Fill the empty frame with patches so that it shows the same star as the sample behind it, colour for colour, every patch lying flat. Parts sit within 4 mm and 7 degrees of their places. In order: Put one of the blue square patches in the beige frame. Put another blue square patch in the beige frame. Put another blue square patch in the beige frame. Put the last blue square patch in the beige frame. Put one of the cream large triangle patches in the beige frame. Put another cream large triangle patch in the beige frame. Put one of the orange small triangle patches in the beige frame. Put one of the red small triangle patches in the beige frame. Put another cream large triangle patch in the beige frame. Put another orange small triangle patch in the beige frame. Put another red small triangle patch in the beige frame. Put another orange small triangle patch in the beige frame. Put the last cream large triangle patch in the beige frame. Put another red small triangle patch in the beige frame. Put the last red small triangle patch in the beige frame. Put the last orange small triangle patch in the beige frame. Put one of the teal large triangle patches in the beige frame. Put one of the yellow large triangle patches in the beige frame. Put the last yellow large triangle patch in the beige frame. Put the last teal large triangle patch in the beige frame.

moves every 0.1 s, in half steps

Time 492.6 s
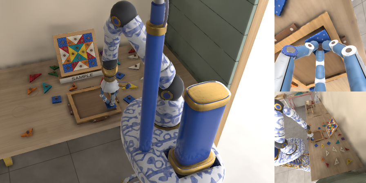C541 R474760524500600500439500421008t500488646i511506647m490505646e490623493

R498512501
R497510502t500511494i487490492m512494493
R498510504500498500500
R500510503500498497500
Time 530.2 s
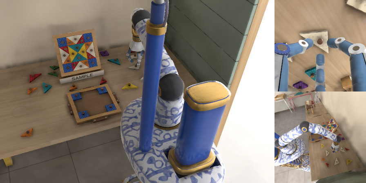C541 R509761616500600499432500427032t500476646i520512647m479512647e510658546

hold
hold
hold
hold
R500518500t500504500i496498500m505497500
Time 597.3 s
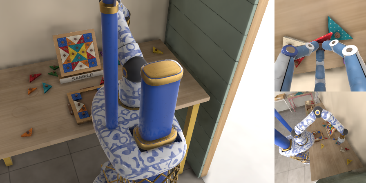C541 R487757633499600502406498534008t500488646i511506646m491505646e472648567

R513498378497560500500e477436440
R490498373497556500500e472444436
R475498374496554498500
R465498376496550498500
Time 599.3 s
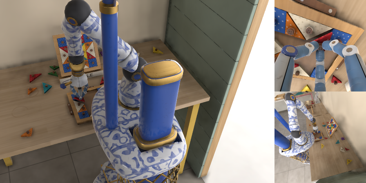C541 R434761535498600503478496597008t500488646i511506646m491505646e449626498

hold
hold
hold
R498500501
hold
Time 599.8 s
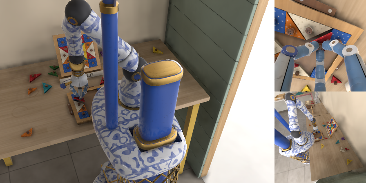C541 R434761536498600503478497597008t500488646i511506646m491505646e449626499

hold
R501498502
hold
R500500500
R501504502
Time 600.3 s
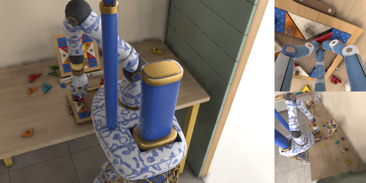C541 R434761536498600503478497597008t500488646i511506646m491505646e449626499

R501508502497504500500
R501512502496504501500
R501512502496504501500
R501510502
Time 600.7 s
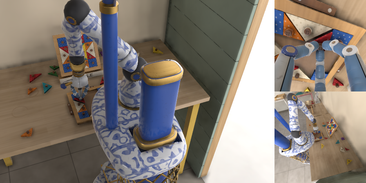C541 R434763536498600501480498598008t500488646i511506646m491505646e447627502

R500510500
R500510500
R501510502e490510500
R498508501e490510497
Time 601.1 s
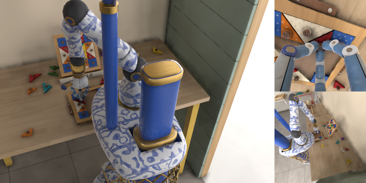C541 R434765536498600500481499598008t500488646i511506646m491505646e445629503

R493504500e493506498
R491502502e495504496
R493500500e498502497
Re499500498
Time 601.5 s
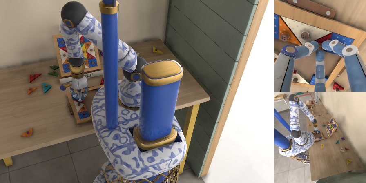C541 R433766536498600500481499598008t500488646i511506646m490505646e444630502

hold
hold
R500502503t500508496i490495495m510495495
Rt500503498i496498498m504498498
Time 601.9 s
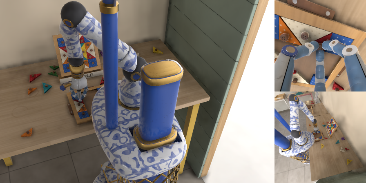C541 R433766536498600500481499598008t500488646i511506646m490505646e444630502

Rt500499500i501500500m499500500
Rt500499500i501501500m499501500
R500500500t500499500i501501500m498501500
Rt500498500i502502500m498501500
R500496500t500495500i504503500m495503500
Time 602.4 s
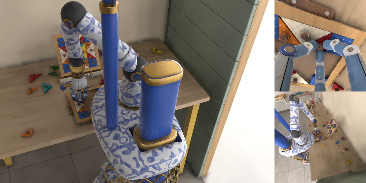C541 R433766537498600500481499598013t500485647i513507646m488506646e444630503

R500490500t500490500i508505500m491506500
R500472500t500492500i506504500
R498456501t500496500
R479460506502506499500t500499500
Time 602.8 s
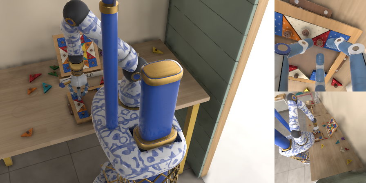C541 R432761537497600500481499598030t500476647i520512646m480511646e448627499

R456474511500512497500
R423488520499520498500
R400498527499526498500
R390502530499530498500
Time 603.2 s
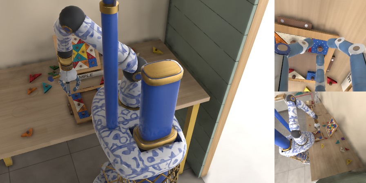C541 R417757541499600500494500600032t500476647i520512646m479512646e442632494

R387502529500530500500e446566488
R388502531500530500500e449570496
R388502531500530500500e453570508
R387502532501530502500e457570520
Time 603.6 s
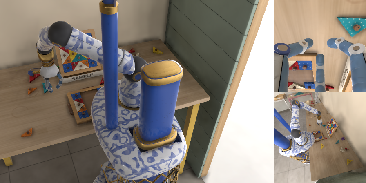C541 R396757547500600500514500599032t500476647i520512646m479512646e431648493

R386502531500530503500e460572530
R387508532500530503500
R391514531500528503500
R415518523500522503500
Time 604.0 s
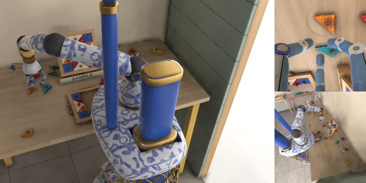C541 R369758554501600500538499593032t500476647i520512646m479512646e423665501

R445520516500514503500
R472514509500508503500
hold
hold
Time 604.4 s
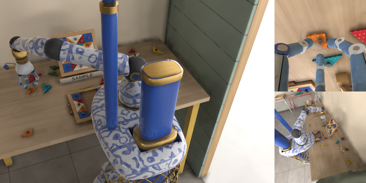C541 R362761556501600500544499590032t500476647i520512646m479512646e421673507

hold
R498518501t500505500i496498500m504498500
R496534501
R496530501t500505500i496498500m504498500
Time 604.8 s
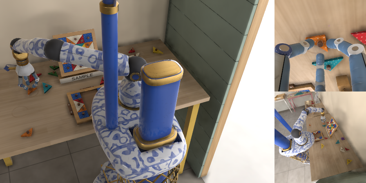C541 R361765556500600500544500590026t500479647i518511646m482511647e420675508

R498520501t500505500i496497500m504498500
Rt500505500i496497500m504498500
Rt500505500i496497500m504498500
Rt500505500i496498500m504497500
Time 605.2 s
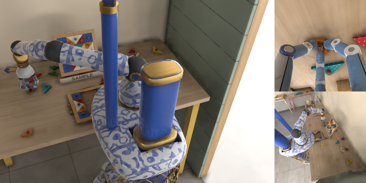C541 R361767557500600500544500590015t500485647i514508647m486508647e420677508

Rt500505500i496498500m504497500
Rt500505500i496498500m505497500
Rt500502499i499499499m502499499
R500492500t500505497i494496496m507496496
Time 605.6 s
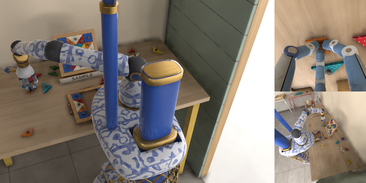C541 R361767556500600500544500590010t500488648i512507647m488507648e420676508

R500484500t500509494i489493492m512493492
R500472500t500511494i486492492m514492491
R504462499500498500500
R524458495i487493493e508460474
